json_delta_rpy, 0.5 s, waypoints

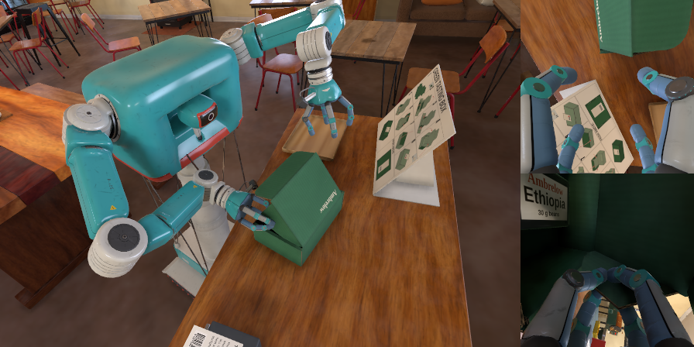R 461 -115 116, 97 11 -19, 22 -61 76, 3, tips 0 -8 123, 8 0 123, 0 9 124, -8 0 122. L 479 147 262, 30 -4 -95, -74 -64 -21, 86, tips 0 50 123, 49 0 123, 0 -49 123, -49 0 123. Base. Camera 768 -484 719, -49 56 -67, 79 60 -8

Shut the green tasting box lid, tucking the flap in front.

{"right": {"position": {"x": 1.1, "y": -1.5, "z": -2.8}, "rotation": {"roll": -0.9, "pitch": 0.3, "yaw": -0.1}, "grip": 0.00, "thumb": {"thumb_x": 0.0, "thumb_y": 12.0, "thumb_z": -7.1}, "index": {"index_x": -10.9, "index_y": 4.0, "index_z": -5.9}, "middle": {"middle_x": 0.0, "middle_y": -21.9, "middle_z": -14.9}, "ring": {"ring_x": 10.0, "ring_y": 3.0, "ring_z": -5.0}}, "left": {"position": {"x": -18.0, "y": -129.0, "z": -3.6}, "rotation": {"roll": 3.1, "pitch": 22.5, "yaw": 4.6}, "thumb": {"thumb_x": 0.0, "thumb_y": 0.3, "thumb_z": -0.1}, "index": {"index_x": 0.3, "index_y": 0.0, "index_z": 0.0}, "middle": {"middle_x": 0.0, "middle_y": -0.3, "middle_z": 0.0}, "ring": {"ring_x": -0.3, "ring_y": 0.0, "ring_z": 0.0}}}
